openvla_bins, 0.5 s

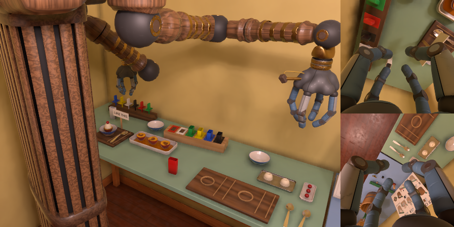R 465 20 960, -1 90 43, 72 -30 63, 55, tips 0 -37 179, 27 0 179, 0 37 179, -27 0 179. L -279 -145 1850, -2 90 43, 63 34 -70, 56, tips 0 37 179, 27 0 179, 0 -38 179, -28 0 179. Base. Camera 898, 1 -90 -43

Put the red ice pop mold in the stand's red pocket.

128 128 128 128 128 128 72 128 128 128 128 128 128 128 128 128 128 128 128 145 147 102 128 127 128 72 128 128 128 128 128 128 128 128 128 128 128 128 128 128 128
